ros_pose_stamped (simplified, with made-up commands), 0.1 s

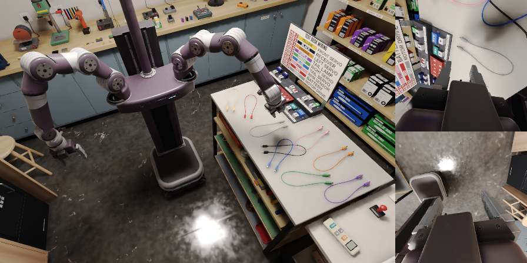R 239 -499 121, 0 0 -100, 0 -100 0, 94. L 424 559 146, -13 46 -88, 5 -88 -47, 46. Base. Camera 1008 -71 978, -60 18 -78, 38 92 -8
right_pose: {position: {x: 0.2388, y: -0.4987, z: 0.1207}, orientation: {x: -1.000, y: 0.000, z: 0.001, w: 0.001}}
right_gripper: {position: 0.0940}
left_pose: {position: {x: 0.4236, y: 0.5590, z: 0.1460}, orientation: {x: -0.969, y: -0.039, z: 0.056, w: 0.239}}
left_gripper: {position: 0.0461}
base: {forward: 0.0000, left: 0.0000, turn_left: 0.000}

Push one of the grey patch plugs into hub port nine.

right_pose: {position: {x: 0.2388, y: -0.4988, z: 0.1206}, orientation: {x: -1.000, y: 0.000, z: 0.000, w: 0.001}}
left_pose: {position: {x: 0.4265, y: 0.5679, z: 0.1347}, orientation: {x: -0.951, y: 0.104, z: 0.099, w: 0.274}}
base: {forward: 0.0000, left: 0.0001, turn_left: 0.000}
